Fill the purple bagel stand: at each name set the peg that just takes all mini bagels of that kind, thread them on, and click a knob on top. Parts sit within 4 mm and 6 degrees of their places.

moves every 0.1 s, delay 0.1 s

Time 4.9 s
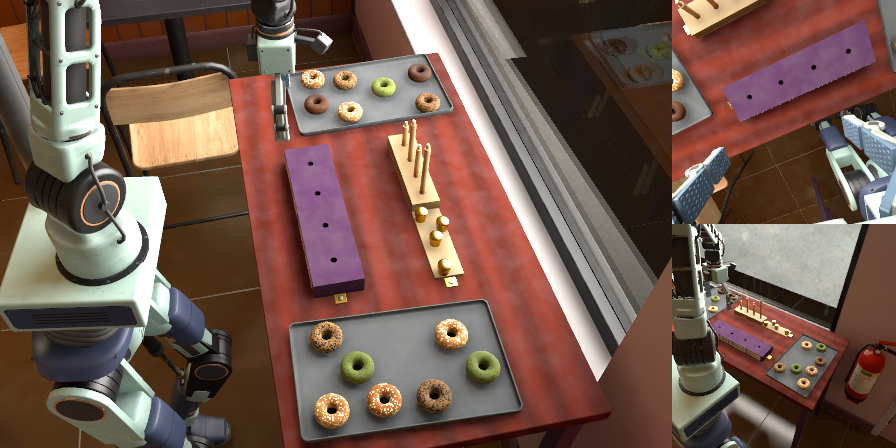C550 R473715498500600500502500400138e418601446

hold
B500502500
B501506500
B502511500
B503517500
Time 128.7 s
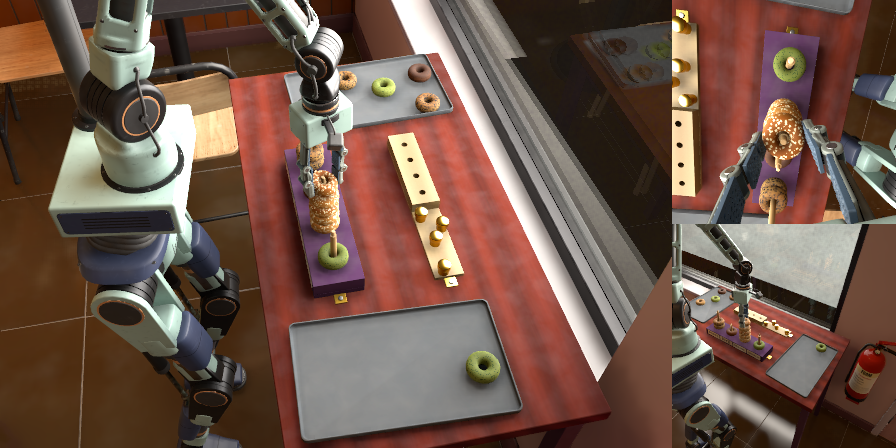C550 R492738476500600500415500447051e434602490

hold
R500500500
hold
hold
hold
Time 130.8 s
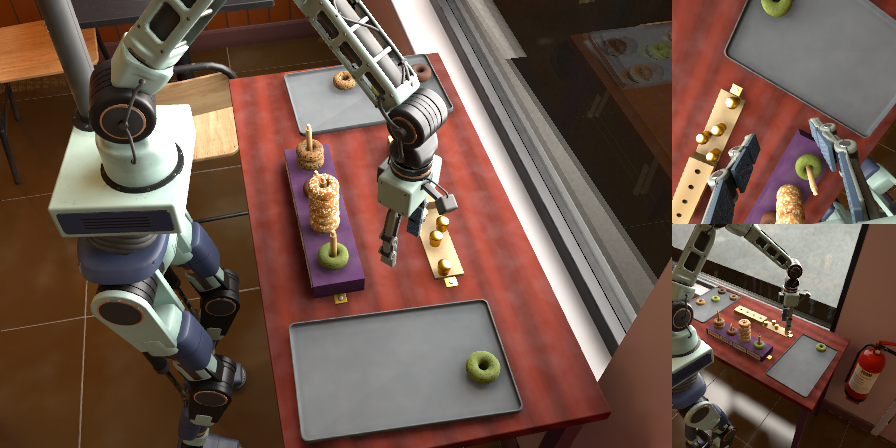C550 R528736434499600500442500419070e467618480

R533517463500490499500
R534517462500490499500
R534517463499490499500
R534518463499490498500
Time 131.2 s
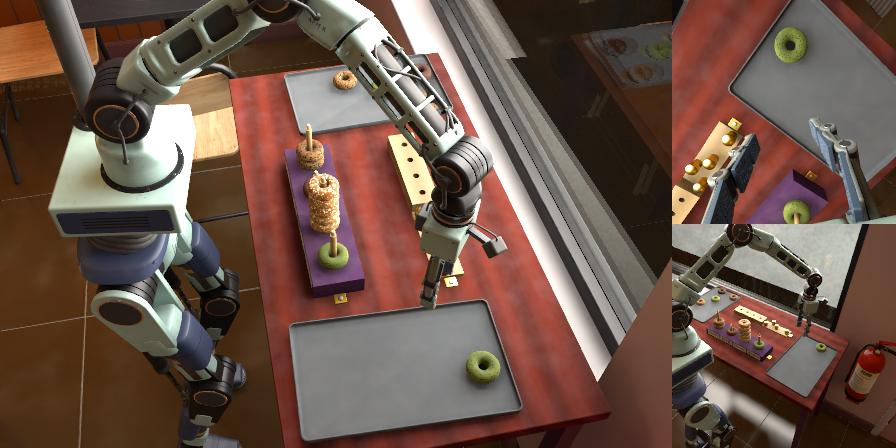C550 R543744418499600501455500411070e481633468

R534519463500490498500
R532520464500491499500
R528525468499493499500
R523529476499495499500
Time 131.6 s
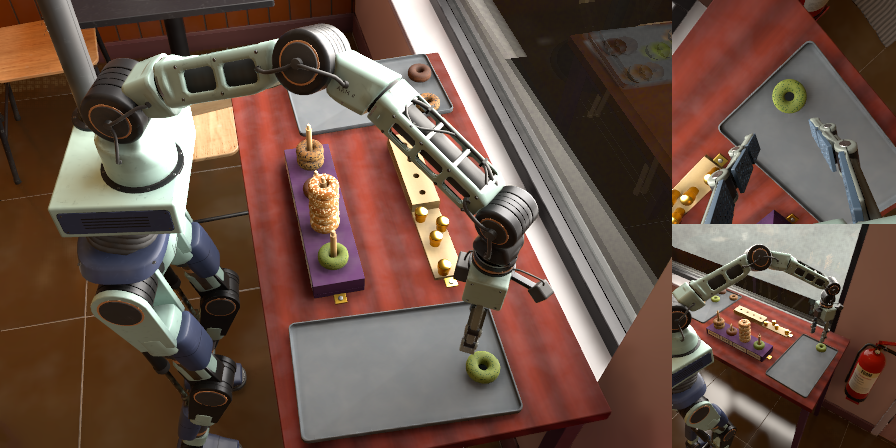C550 R557753402499600501468500405070e490652453

R514525486
R507519493
R503509499500500498500
hold
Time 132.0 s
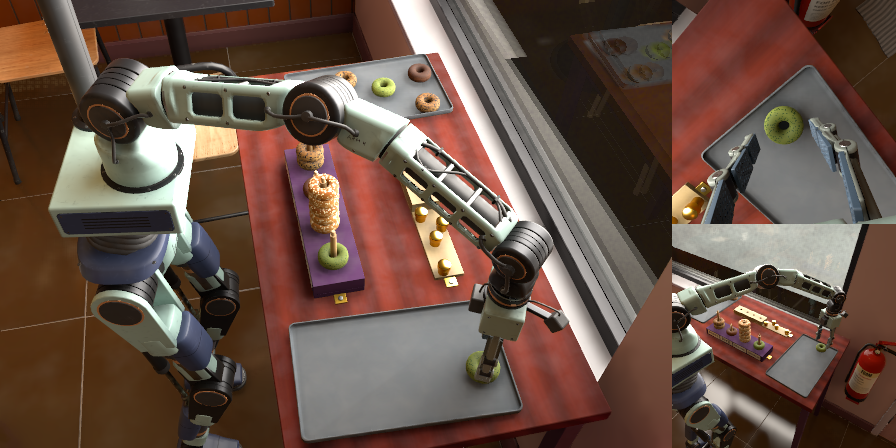C550 R561763396499600500472500404070e492668444

hold
hold
R500505500
R500511500
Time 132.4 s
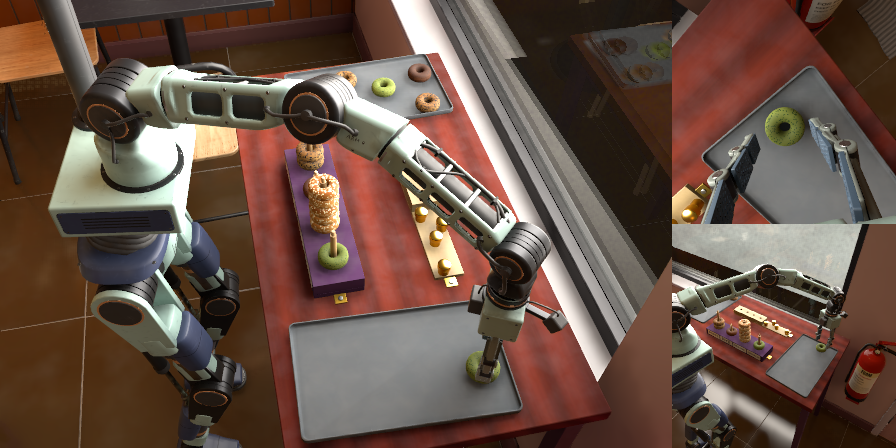C550 R562763396500600500472500404070e492668444

R500517500
R500519500
R500516499
R499512500
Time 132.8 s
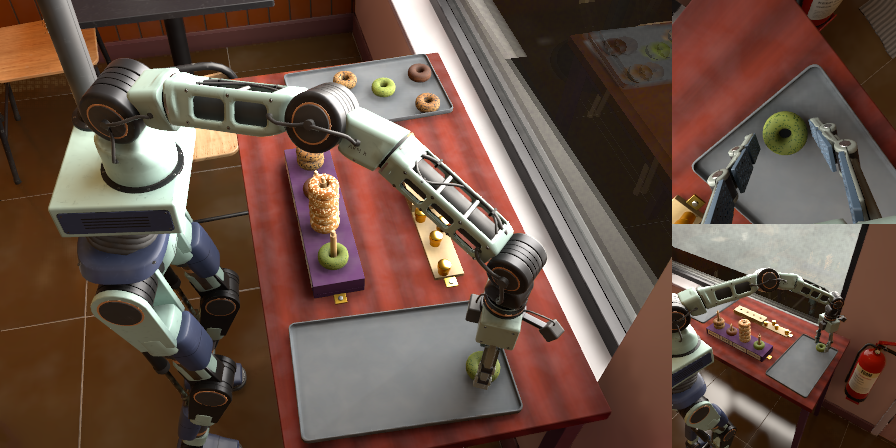C550 R562770397500600500472500404070e493672443

R500506500
R500502500
hold
R500500500500500500481
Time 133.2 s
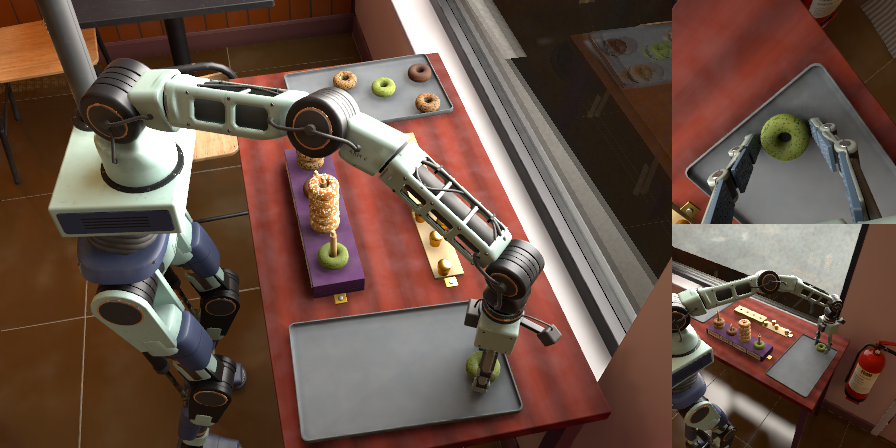C550 R562773396500600500472500404070e493674443

hold
R500500500
hold
hold
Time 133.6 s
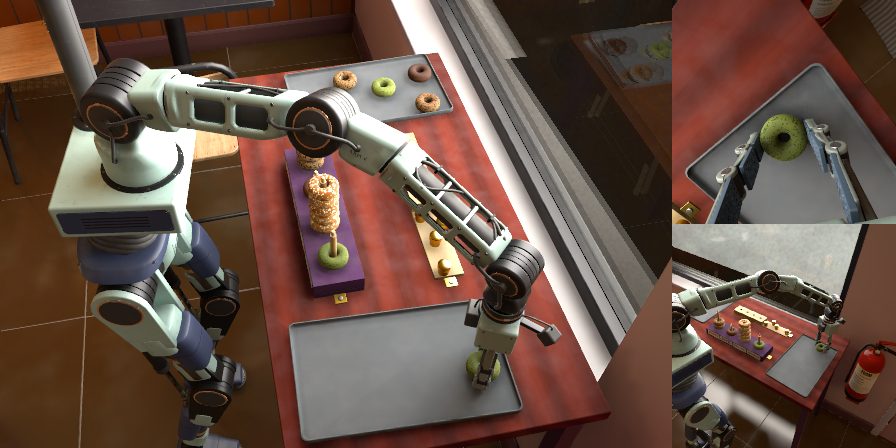C550 R562772396500600500472500404055e493674443

hold
hold
hold
hold
hold
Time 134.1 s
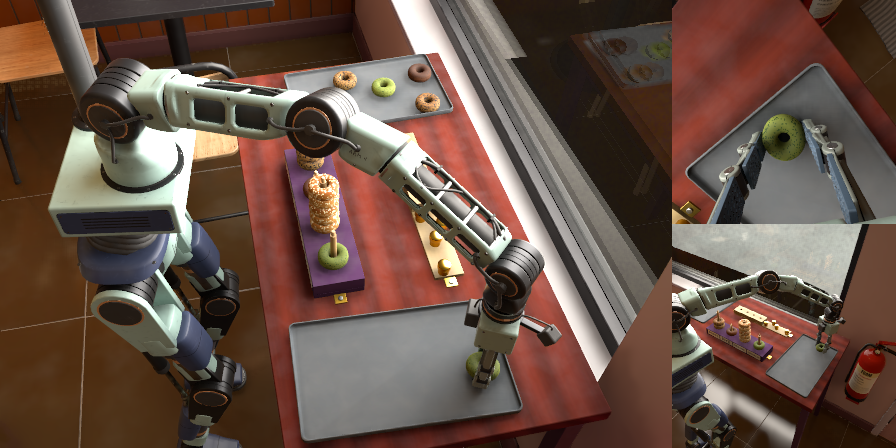C550 R562772396500600500472500404051e493674443

hold
R500492500
R499482501
R493469506500501500500
R485464513500502500500e496457522
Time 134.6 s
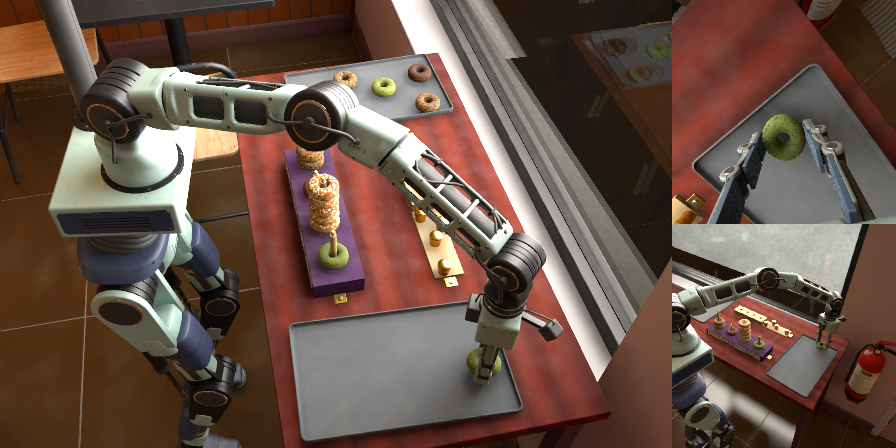C550 R561767397500600500471500404051e493671443

R475468522499504500500e492448531
R465477530499505501500e487446534
R460483534500505501500e483451533
R460484534500506501500
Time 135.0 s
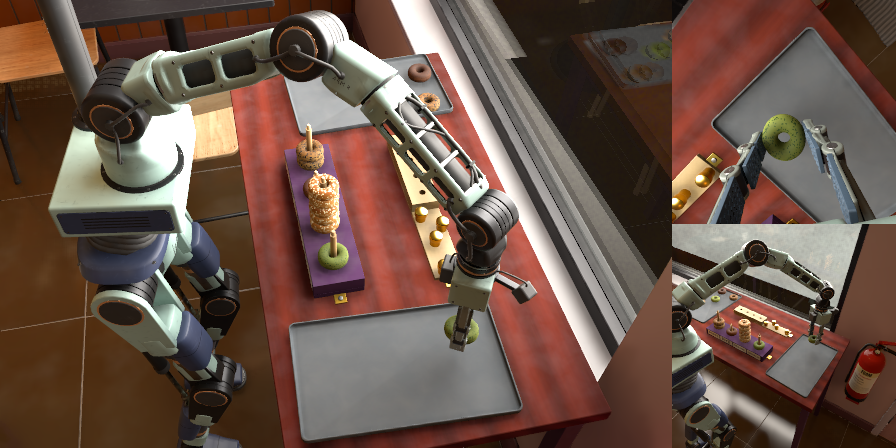C550 R549755407501600499466500406051e489649456

R459484535501506501500
R460484534501506501500
R460485533500506502500
R460484534500506502500
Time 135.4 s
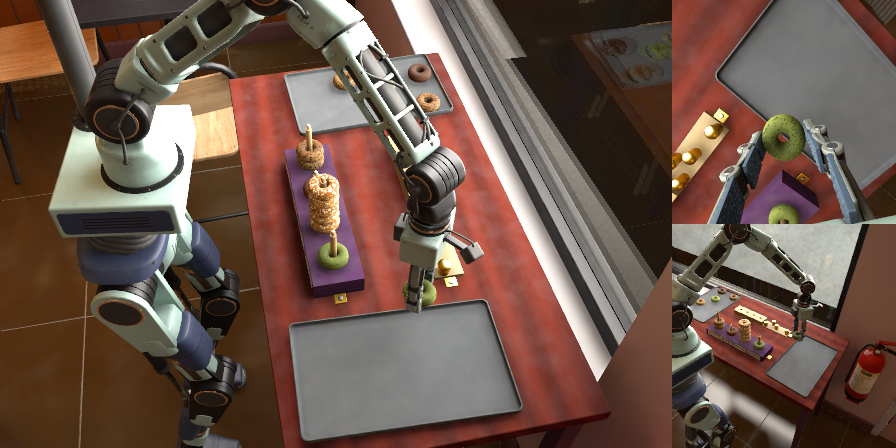C550 R532748422501600500457501410051e478630468

R460483534500506501500
R461484533500506501500
R461485533500506501500
R461485534500506501500
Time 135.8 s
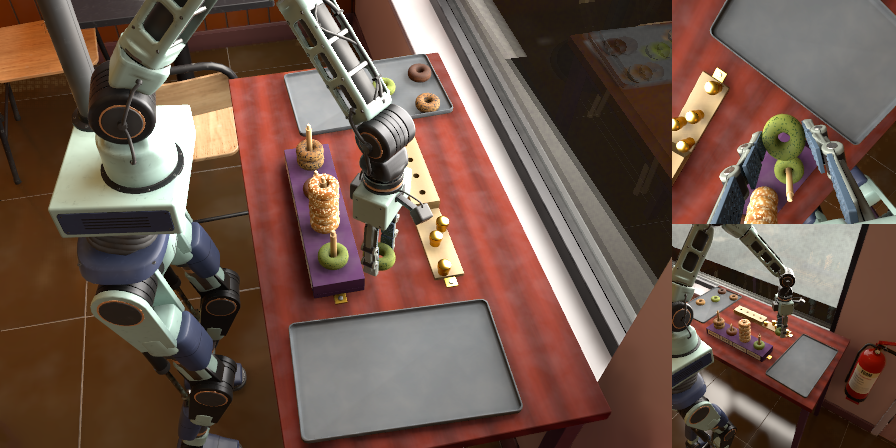C550 R514742437501600499449500414051e464616478

R462487532501505502500
R465491529501504502500
R476499521500503501500
R486505513
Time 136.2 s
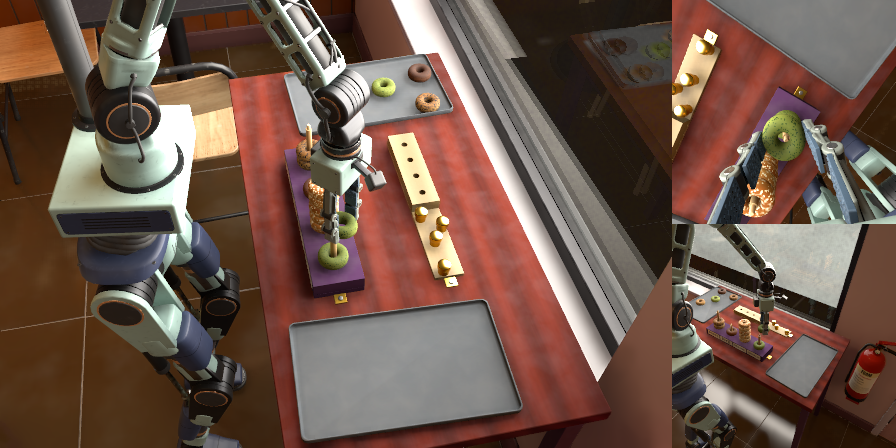C550 R499737451501600500443500418051e446606482

R494505505
R499502501
hold
hold
R500507500
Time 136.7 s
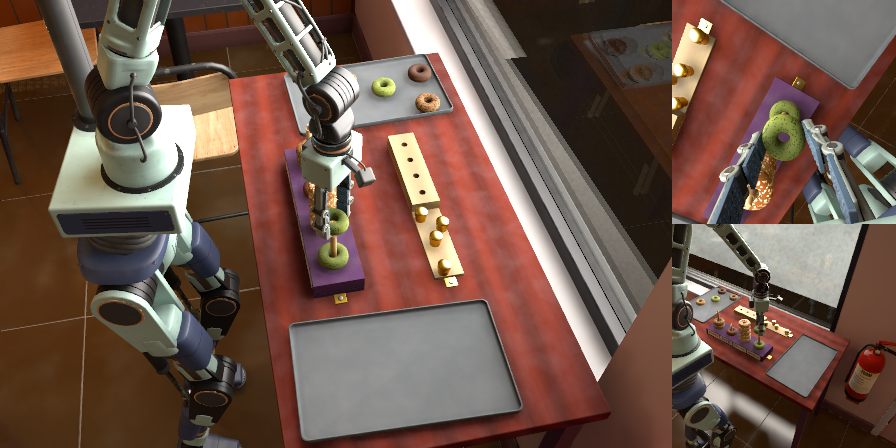C550 R496739453500600500443500418051e444605483

R499514500e514506504
R499520499e518508504
R500523499
R500526500
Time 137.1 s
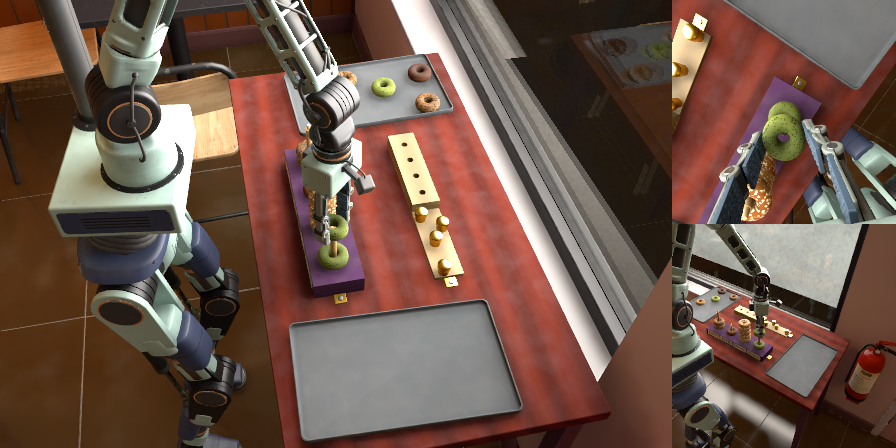C550 R496744453500600500443500418051e449607484

R500527500
R500523500
R500516500500500500514
R500508500
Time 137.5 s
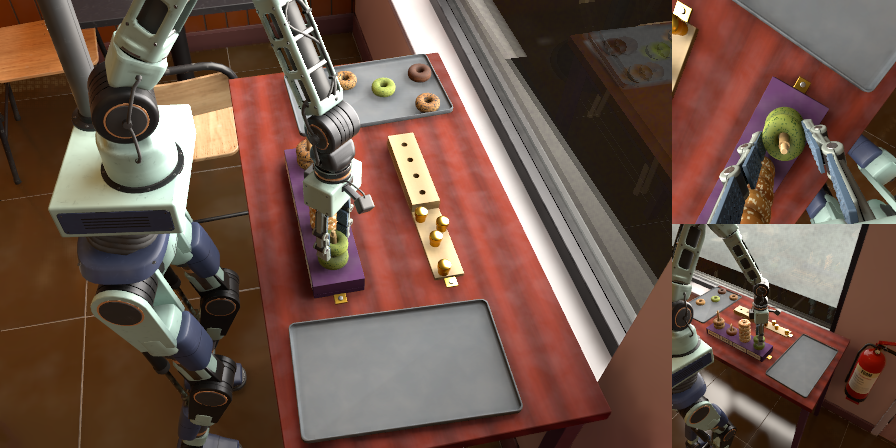C550 R496755453500600500443500418051e458612483

R500502500
hold
hold
hold
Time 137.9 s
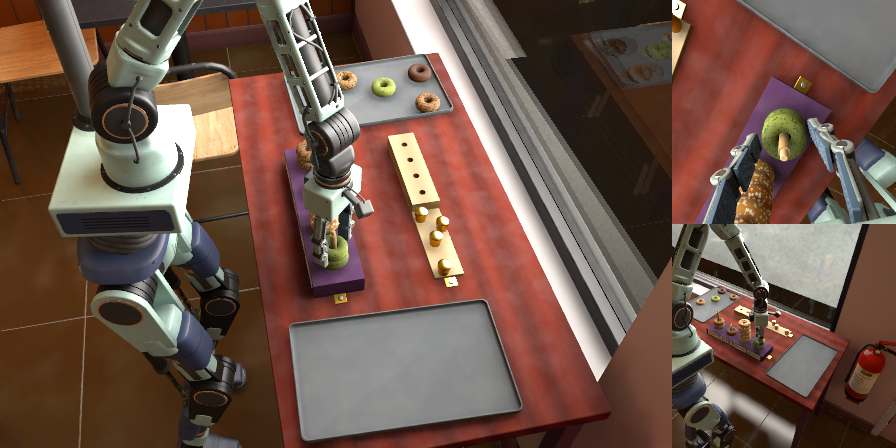C550 R496757453500600500443500418065e460613483

R500492500
R500481501500500500504
R501468503
R502459507
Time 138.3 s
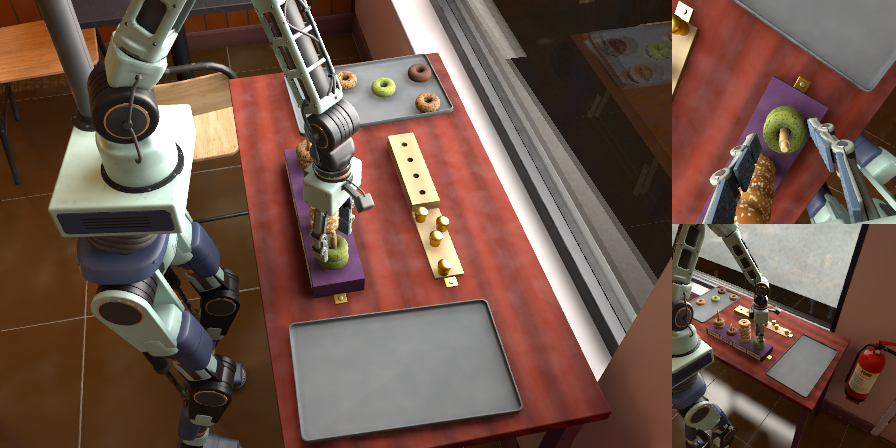C550 R496752453500600500443500418069e457611483

R504456517
R506458527
R508467537
R510476545
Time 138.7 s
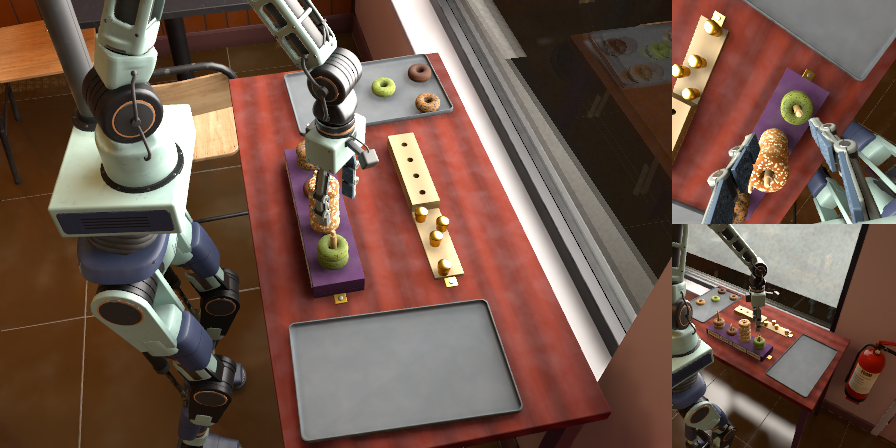C550 R498733462500600500443500418070e441604486

R511485550
R511492552
R511500552
R511507552e507508525
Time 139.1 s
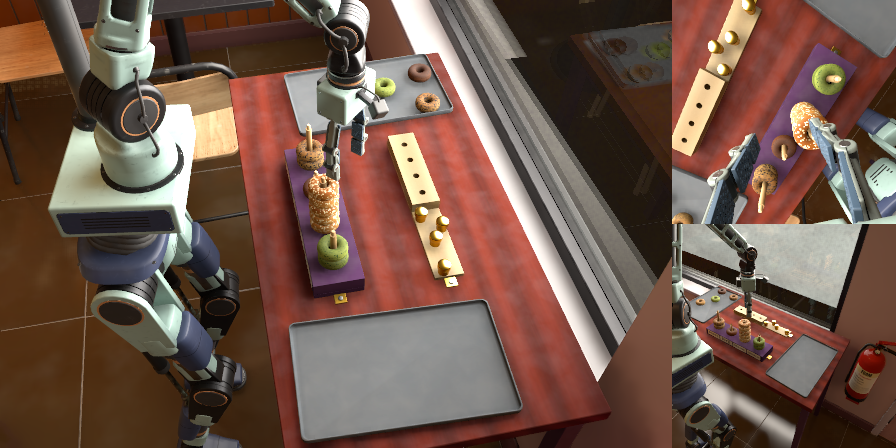C550 R503728483500600499443499418069e435603490

R511512551e509511528
R511513551e510512528
R511514550
R511514549
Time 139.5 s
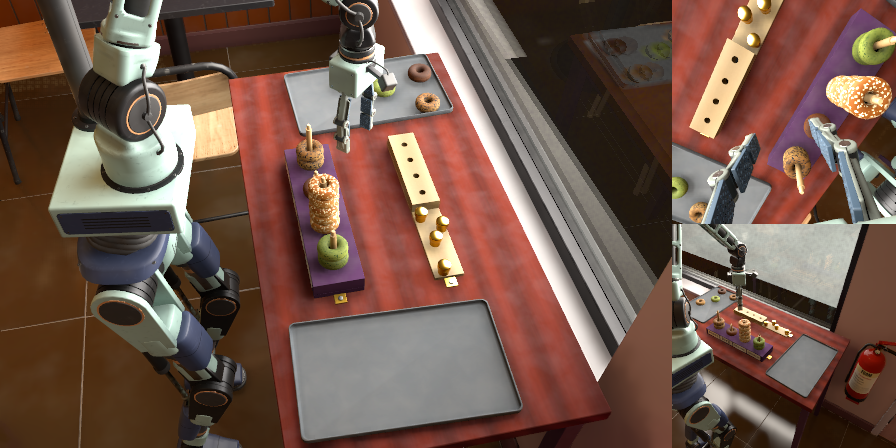C550 R508732506499600499443499418069e439607502

R511514550
R511514550
R511514551
R511514551
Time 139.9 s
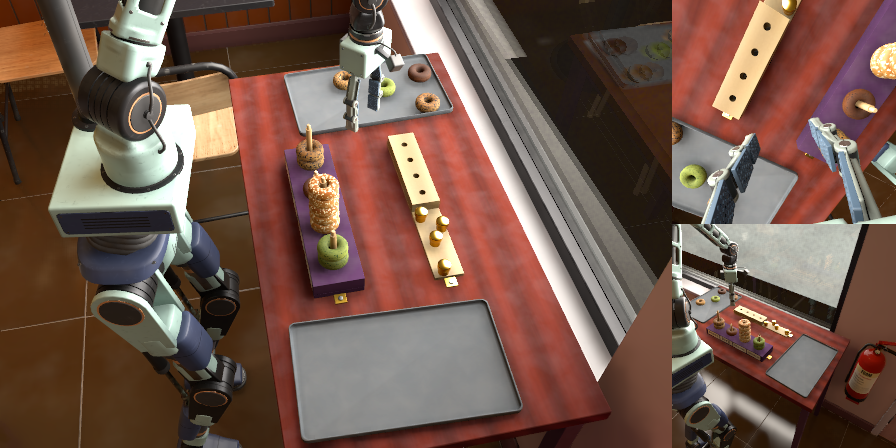C550 R513739528499600499443499418069e444615514

R511514549
R511515550
R511514550e507527527
R511514550
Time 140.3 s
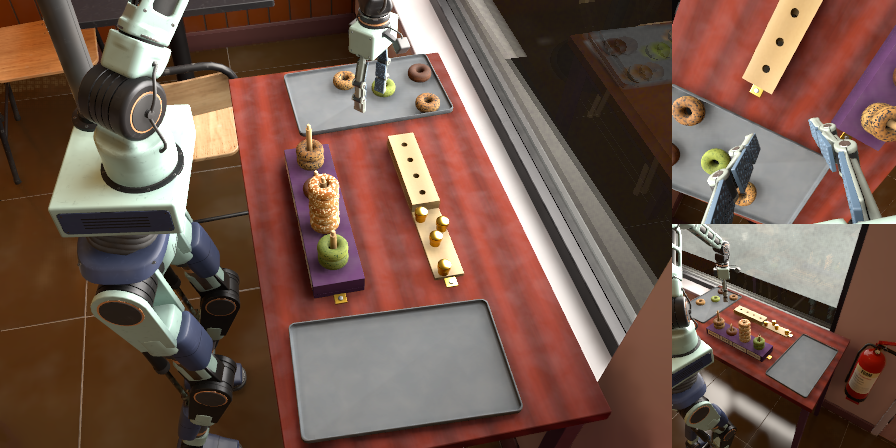C550 R518745550499600499443499418069e449625525

R511514550
R511514549
R511515550
R511516549
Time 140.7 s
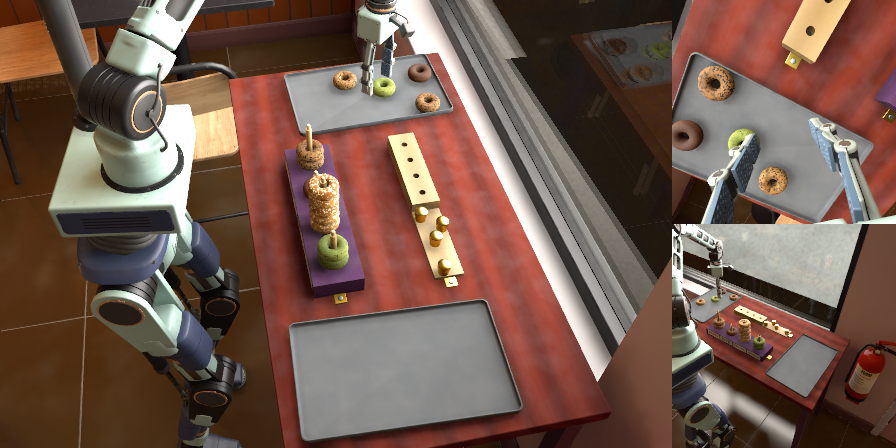C550 R523751572499600499443499418069e453639536

R510519544
R509521537
R506521525
R503517513
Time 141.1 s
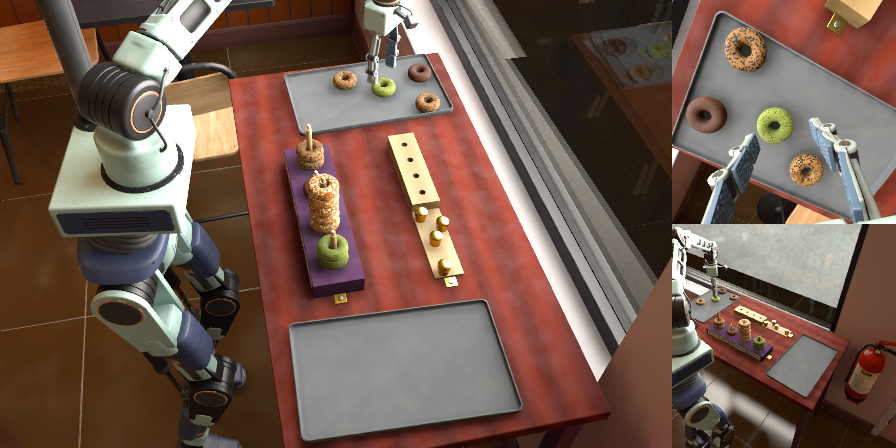C550 R526759590499600499443499418069e459657543

R502509504
hold
hold
hold
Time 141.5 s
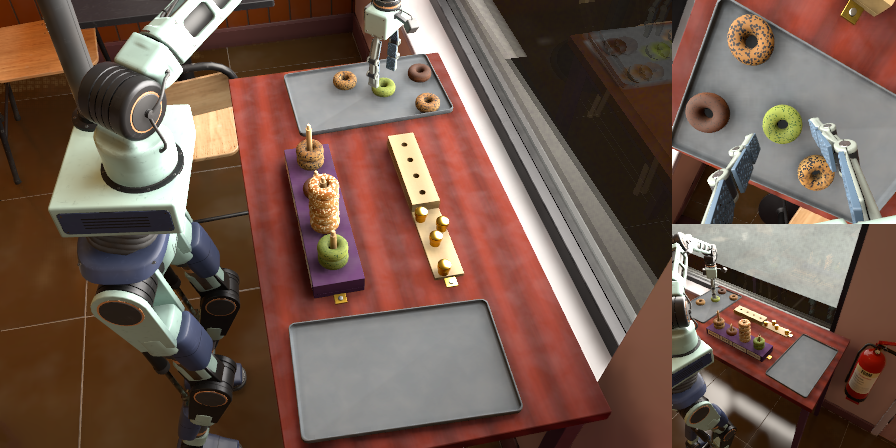C550 R527763592500600500443500418069e460663544

hold
R501505500
R502511499
R502517499
R501519500
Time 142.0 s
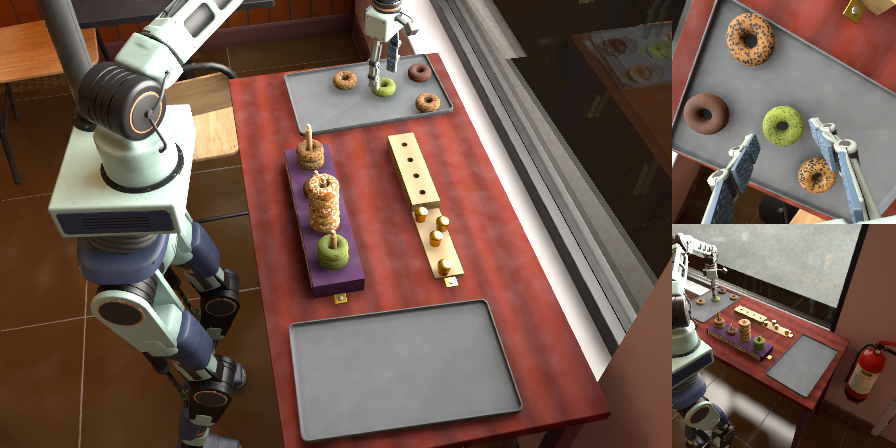C550 R527765591500600500443500418069e461664544

R501516500
R500512500
R500506500
hold
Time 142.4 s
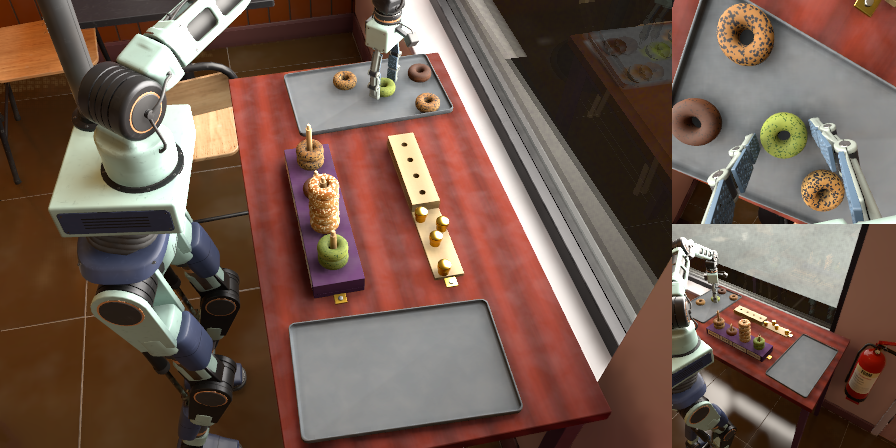C550 R528772591500600500443500418070e462668544

hold
R500500500500500499481
hold
R500500500500500500500
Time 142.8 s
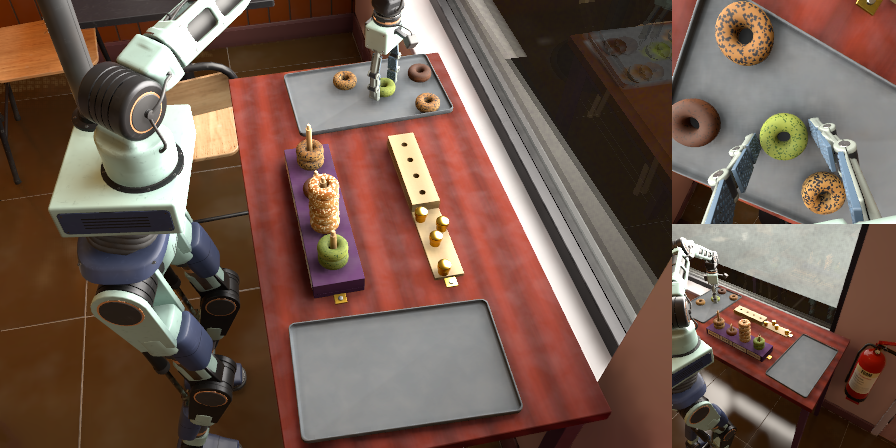C550 R528773591500600500443500418066e462668545

R500500500
hold
hold
hold
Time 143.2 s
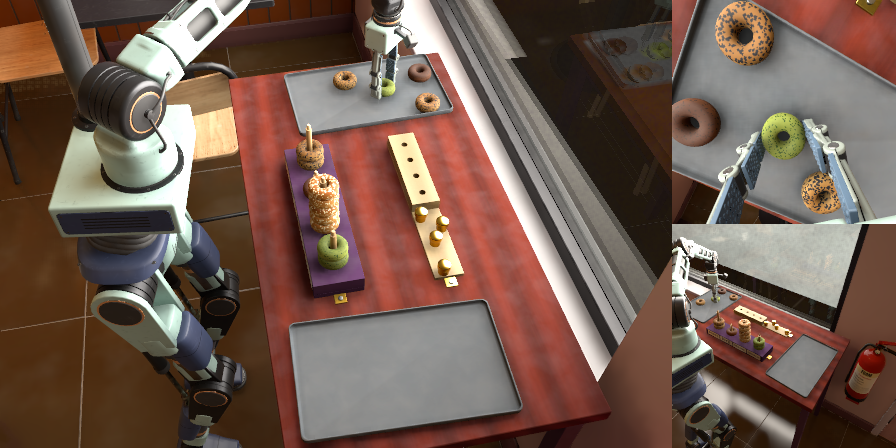C550 R528772591500600500443500418053e462668545

hold
hold
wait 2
R500492500
R500481498
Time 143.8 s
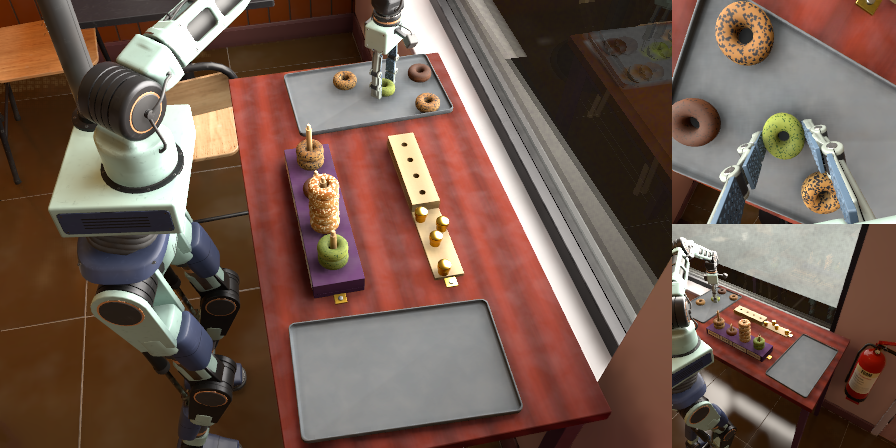C550 R528772591500600500443500418051e462668545

R498469491
R495464480e487462494
R493469466e485456490
R490478454e486455486
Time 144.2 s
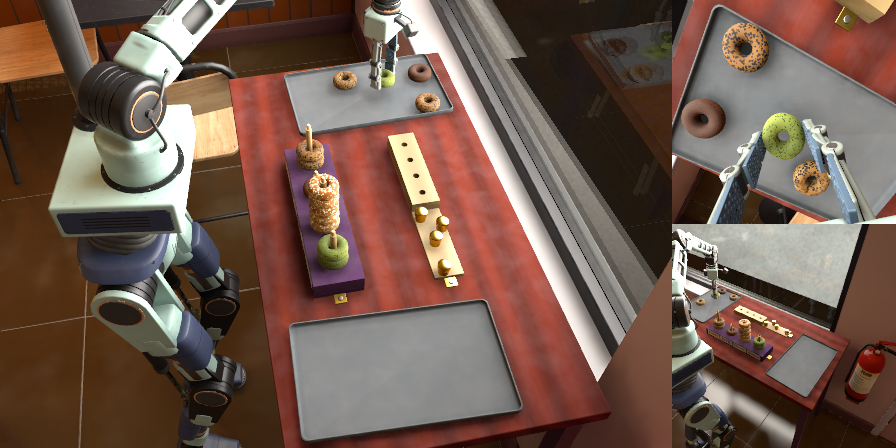C550 R527761587500600500443500418051e459657543

R489483448
R489483447
R489484448
R489484448
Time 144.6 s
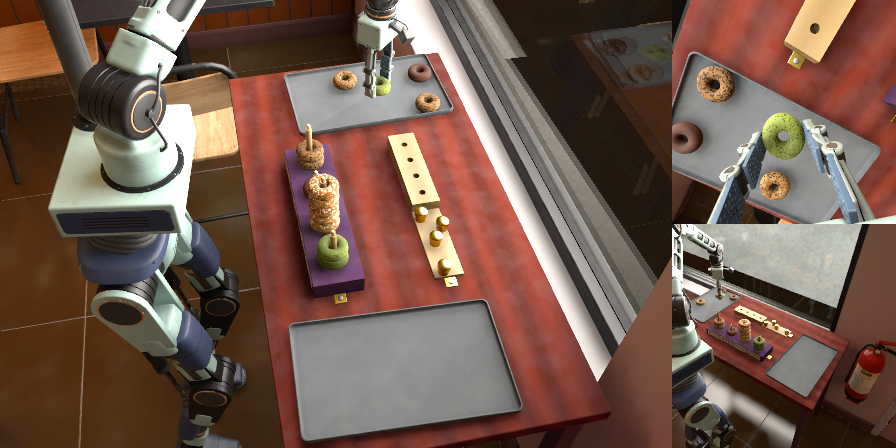C550 R522752566501600501443501418051e453638535

R488484449
R488484449
R489484449
R490484448
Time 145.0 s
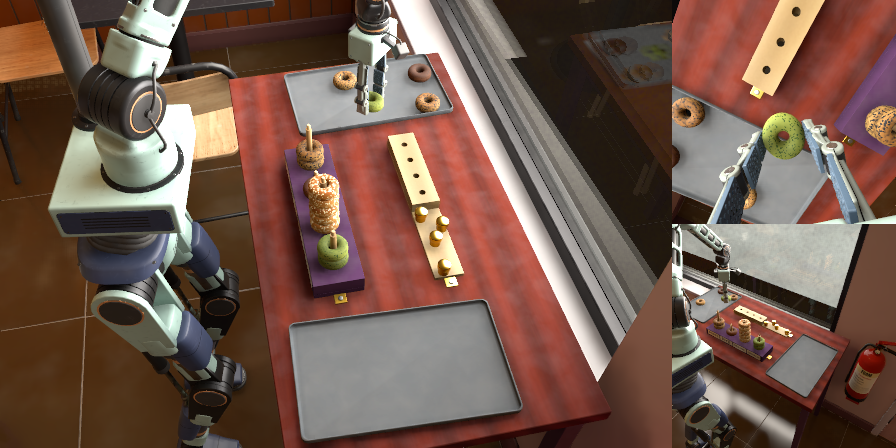C550 R517746544501600501443501418051e449623524

R489484448e489479475
R489484449e489481475
R489484449e489482473
R489484448e489483473
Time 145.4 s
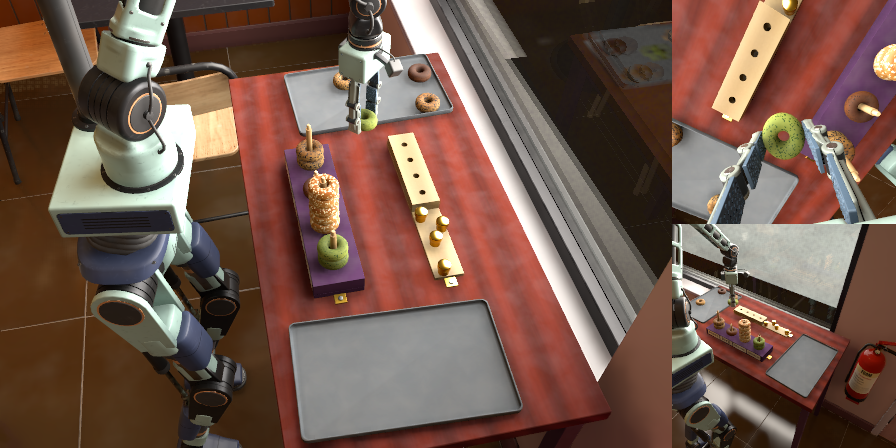C550 R512739521501600501443501418051e444613512

R489484448
R489484449
R489484449
R489485448
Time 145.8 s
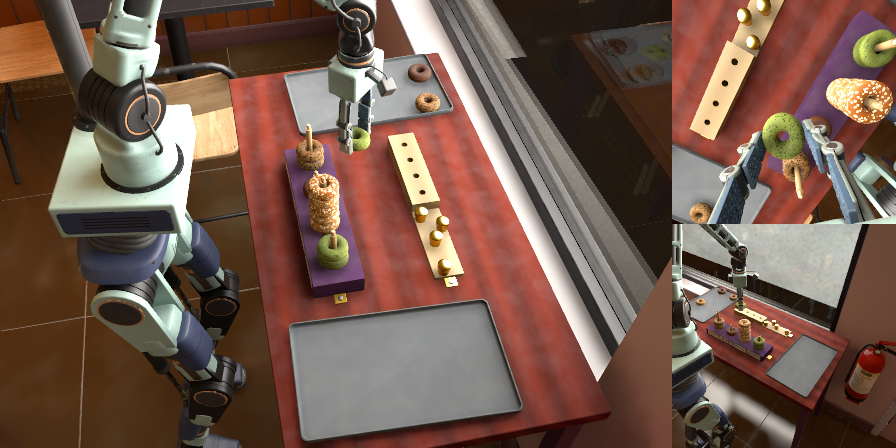C550 R507732499501600501443501418051e439606499

R489487448
R489491447
R489499448
R489509450
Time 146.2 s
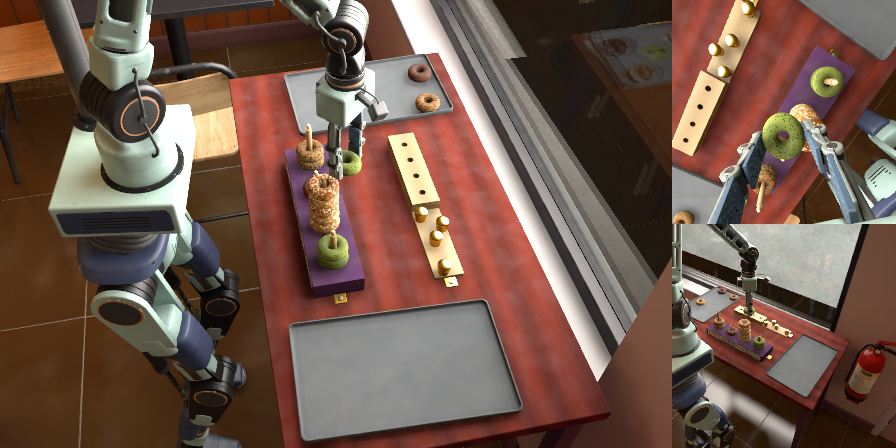C550 R502726475501600501443501418051e434602487

R491520456
R492527464
R495525475
R497518487e518507503
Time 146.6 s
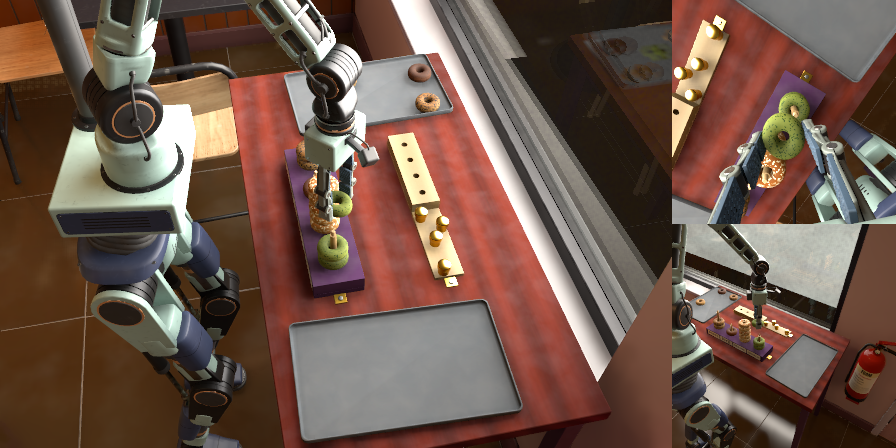C550 R497734456500600500443500418051e440603484

R499509495e510504504
R500503499e503502501
Re500501500
hold
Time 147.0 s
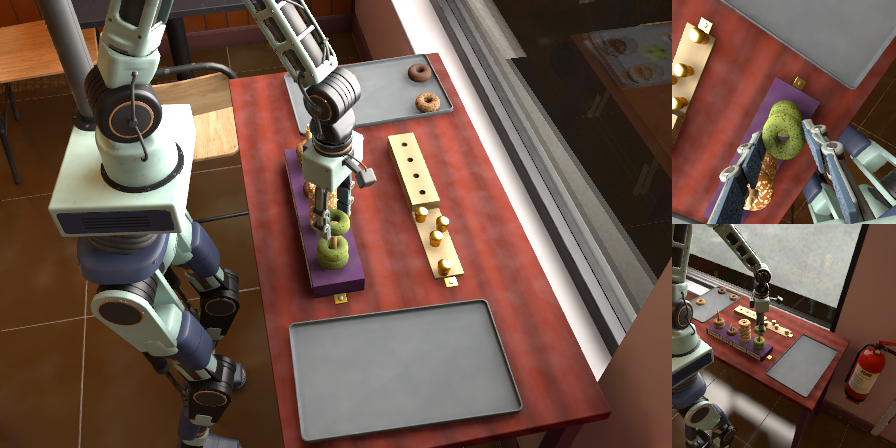C550 R496739453500600500443500418051e445605484

R500500500
R499507501
R498514501
R498520500
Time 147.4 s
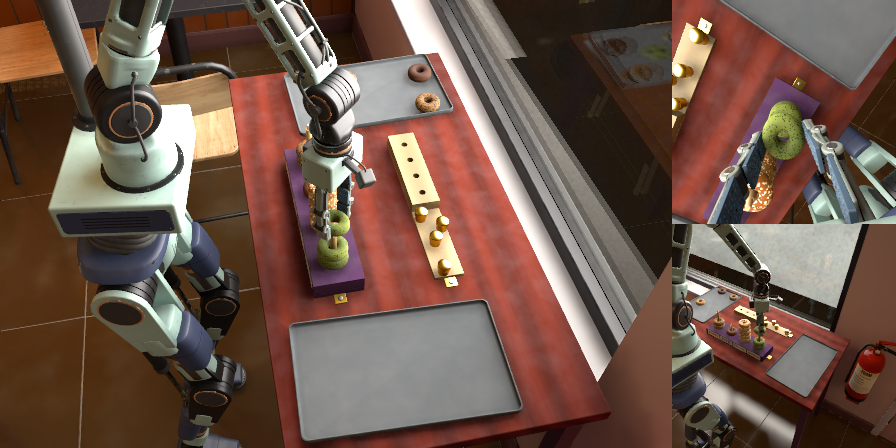C550 R496740453500600500443500418051e446606485

R500522500
R500521500
R500517500501500500515
R500509500
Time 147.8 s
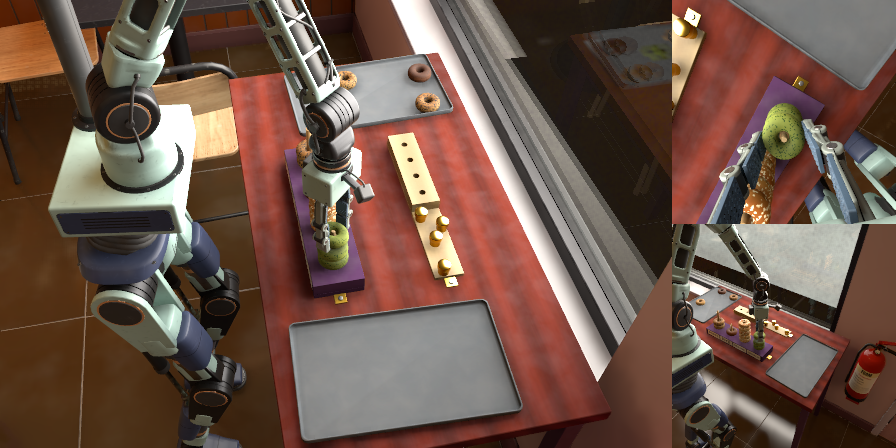C550 R496749453500600500443500418051e453609484

hold
hold
hold
hold
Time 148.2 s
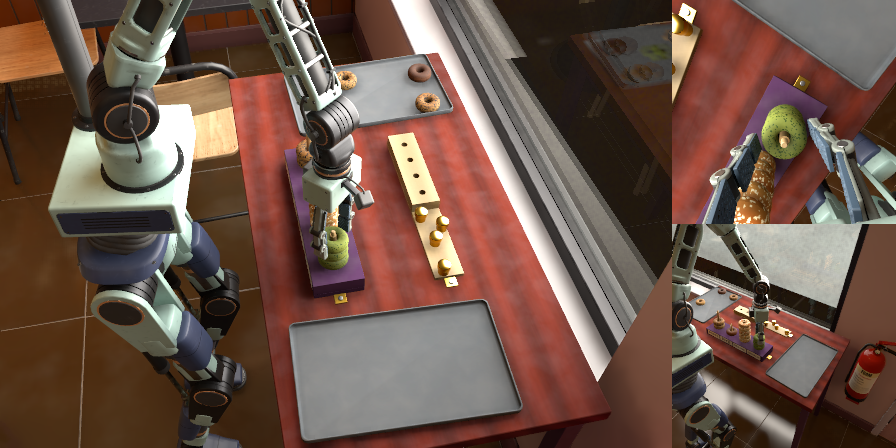C550 R496751453500600501443500418066e455611484

R500491500
R500481500500500500504
R500468503
R501459508
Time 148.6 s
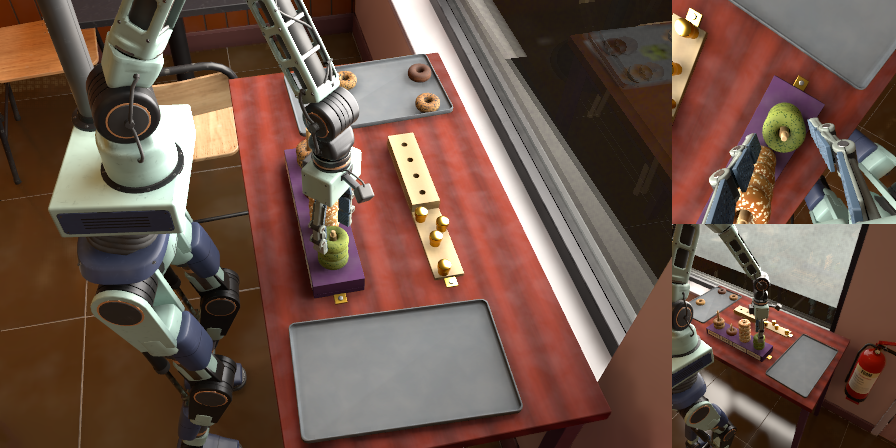C550 R496746453500600501443501418070e452609484

R501459522
R501466535
R502477545
R503485552
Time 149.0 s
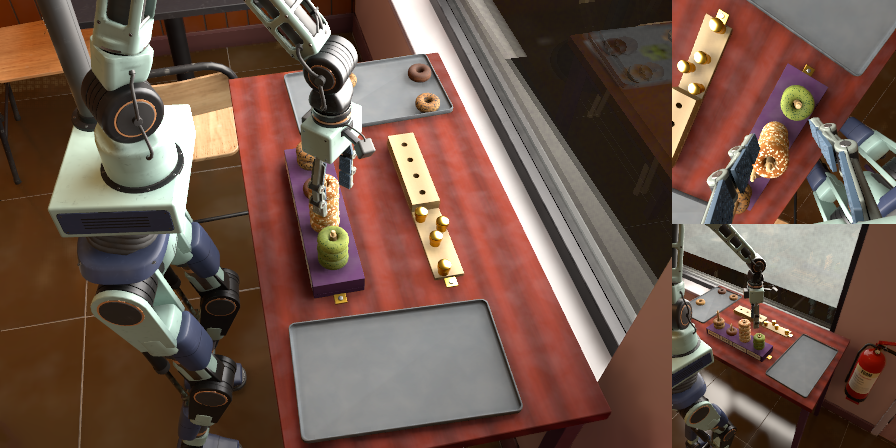C550 R497729464501600500443501418070e436602484

R503492554
R502497554500500500500e494501515
R502503553
R502508554
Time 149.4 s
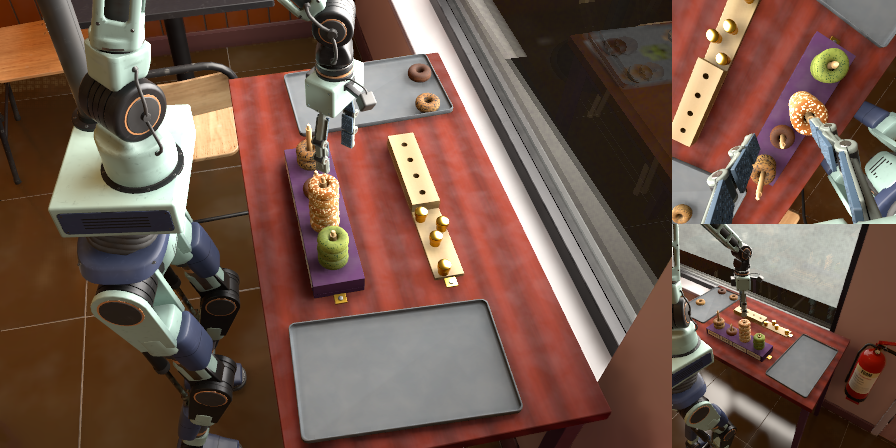C550 R498727487500600500443500418070e430601488

R503512553
R502513551
R502514551
R503515551
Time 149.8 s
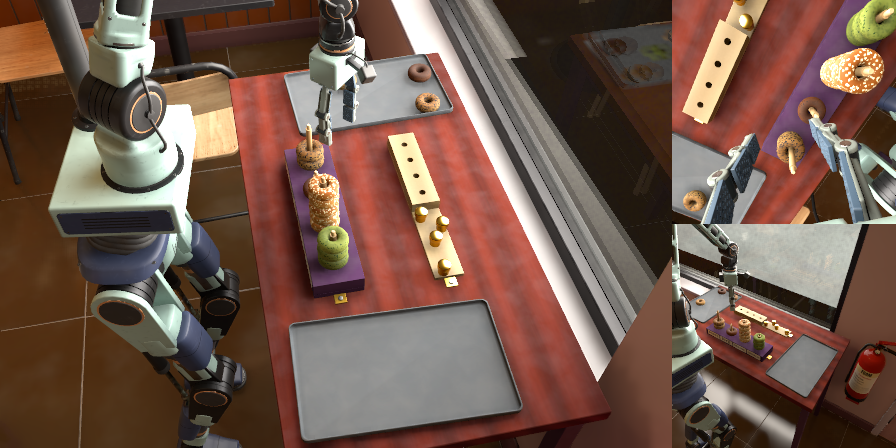C550 R499732510500600500443500418070e433604499

R503515552
R502514551
R502514551
R503515552e504519532
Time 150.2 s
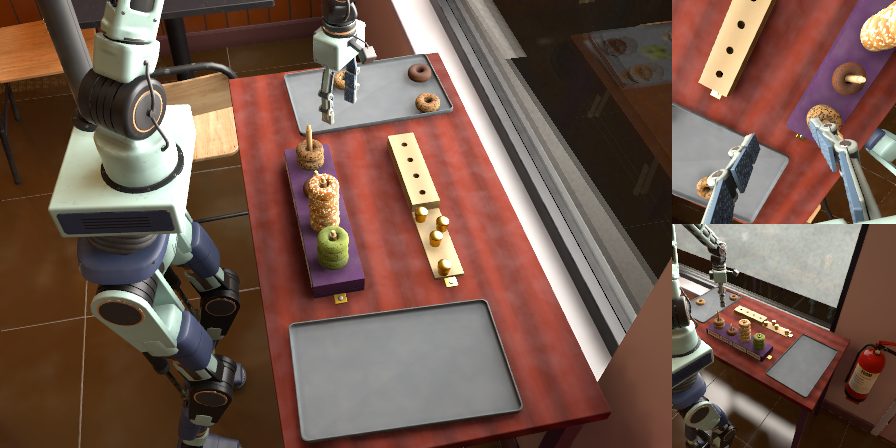C550 R500738533500600500443500418070e436610512

R503515552
R502514552
R503514551
R502515552
